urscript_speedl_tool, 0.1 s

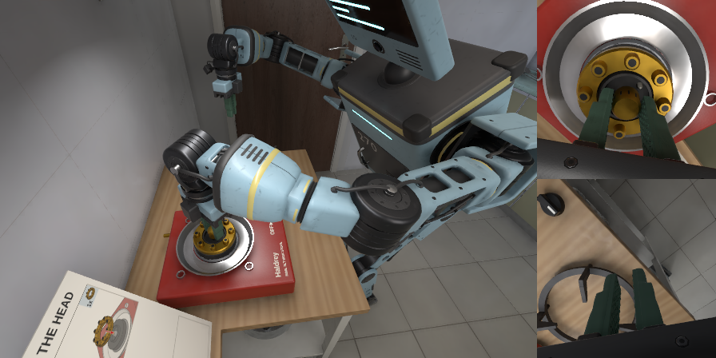R -137 397 803, 0 100 1, 38 -1 92, 14. L -133 453 337, 1 100 0, 74 0 -67, 27. Base. Camera 1415, -1 67 75, 100 2 0

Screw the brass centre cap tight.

speedl(in_tool([0.000, 0.000, 0.000, 0.00, 0.00, 0.00]), a=5) # right
rq_move(222) # right
speedl(in_tool([0.000, 0.000, 0.000, -0.01, 0.00, 0.37]), a=5) # left
rq_move(215) # left
set_base([0.000, 0.000, 0.00])
